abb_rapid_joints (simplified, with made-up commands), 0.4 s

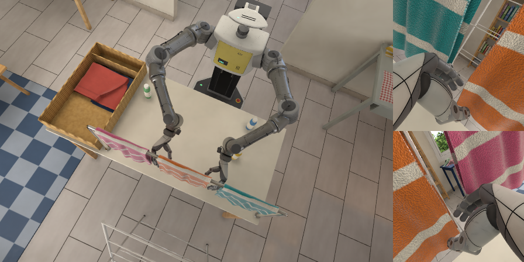R joints 100 43 -98 70 -133 44 -31, 893 -103 989, 65 54 -54, 64 -77 0, 42, tips 14 22 134, 25 80 135, 6 80 136, -11 81 132. L joints 99 48 -99 72 -134 41 -31, 890 151 978, 65 -54 -54, -64 -77 0, 43, tips 14 -21 134, 25 -80 135, 6 -80 136, -11 -81 132. Torso joints 590. Base. Camera 1121 46 2218, -35 -5 -93, -39 92 10
T_ROB_R: MoveAbsJ [100.4,42.7,-97.6,69.7,-133.0,44.2,-31.0], v10, fine, tool0;
T_ROB_R: g_MoveTo 42.1;
T_ROB_R: Set_thumb [13.8,21.7,134.5];
T_ROB_R: Set_index [24.8,80.0,135.3];
T_ROB_R: Set_middle [6.5,80.0,135.5];
T_ROB_R: Set_ring [-11.4,80.5,131.6];
T_ROB_L: MoveAbsJ [99.0,47.7,-98.9,72.2,-133.9,40.8,-31.3], v10, fine, tool0;
T_ROB_L: g_MoveTo 43.1;
T_ROB_L: Set_thumb [13.7,-21.0,134.3];
T_ROB_L: Set_index [24.9,-80.2,135.5];
T_ROB_L: Set_middle [6.4,-80.4,135.5];
T_ROB_L: Set_ring [-11.4,-80.6,131.8];
Set_torso [590.3];
Set_base [0.0,0.0,0.0];

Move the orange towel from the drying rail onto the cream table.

T_ROB_R: MoveAbsJ [100.5,41.4,-97.6,68.6,-132.1,44.7,-31.7], v30, fine, tool0;
T_ROB_R: g_MoveTo 42.3;
T_ROB_R: Set_thumb [13.7,21.5,134.5];
T_ROB_R: Set_middle [6.4,80.0,135.5];
T_ROB_R: Set_ring [-11.4,80.6,131.6];
T_ROB_L: MoveAbsJ [99.7,46.5,-99.8,71.6,-133.7,41.0,-30.4], v30, fine, tool0;
T_ROB_L: g_MoveTo 43.2;
T_ROB_L: Set_thumb [13.7,-20.9,134.3];
T_ROB_L: Set_index [24.9,-79.8,135.5];
T_ROB_L: Set_middle [6.3,-80.5,135.5];
T_ROB_L: Set_ring [-11.4,-80.2,131.8];
Set_torso [591.4];
Set_base [0.0,0.2,0.0];
